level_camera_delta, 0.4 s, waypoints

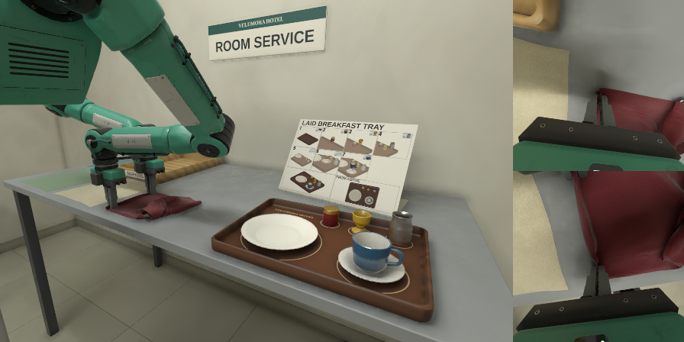R -461 322 802, 1 100 0, 86 -1 -51, 2. L -387 322 935, 0 100 -1, 86 -1 -51, 7. Base. Camera 335, 0 25 97, 100 0 0

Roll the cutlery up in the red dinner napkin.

R503500498500500500498 L502498498500500501501 B500500500
